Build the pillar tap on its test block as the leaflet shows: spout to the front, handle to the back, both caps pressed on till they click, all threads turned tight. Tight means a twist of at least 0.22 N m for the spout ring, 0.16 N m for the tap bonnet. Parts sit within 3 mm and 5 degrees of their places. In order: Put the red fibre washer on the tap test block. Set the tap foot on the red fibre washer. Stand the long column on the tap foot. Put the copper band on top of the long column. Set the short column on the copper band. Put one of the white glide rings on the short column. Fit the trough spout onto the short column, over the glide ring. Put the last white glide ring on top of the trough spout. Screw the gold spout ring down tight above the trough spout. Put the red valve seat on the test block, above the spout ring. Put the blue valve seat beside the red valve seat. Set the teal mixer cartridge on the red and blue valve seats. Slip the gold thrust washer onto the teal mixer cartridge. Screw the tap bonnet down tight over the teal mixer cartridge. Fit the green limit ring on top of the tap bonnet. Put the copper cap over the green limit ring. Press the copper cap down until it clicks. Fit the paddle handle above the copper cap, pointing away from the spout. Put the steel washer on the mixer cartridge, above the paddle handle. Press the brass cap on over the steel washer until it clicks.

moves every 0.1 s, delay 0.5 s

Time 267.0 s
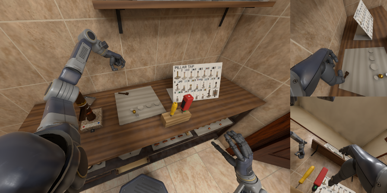C544 R582608293455493589494401489096t515488623i521606624m504606625r487607622l472604602e540635225 L456582403517598486436500423016t517475607i517431608m506456574r490460566l478461560e416564323 E518544

L500517502501482498500e493514491
L501518502501482498500e493513490
L501518501501482498500
L501517502501482498500
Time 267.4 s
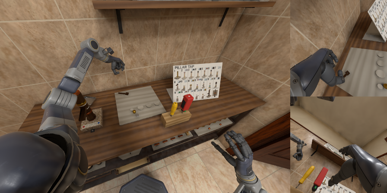C544 R582608293455493589494401489096t515488623i521606624m504606625r487607622l472604602e540635225 L457589404522597492457502410016t517475607i517431608m506456574r490460566l478461560e412572320 E518544

L501517502501481498500
L501518502501481498500
L501518502501482498500
L501517502501482498500
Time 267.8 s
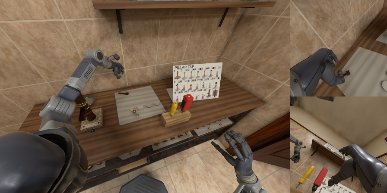C544 R582608293455493589494401489096t515488623i521606624m504606625r487607622l472604602e540635225 L457598406527596500484504401017t517475607i517431608m506456574r490460566l478461560e408579315 E518544

L502517502501481498500e506508501
L502518502500481498500
L501518502500482498500
L501518502501482498500
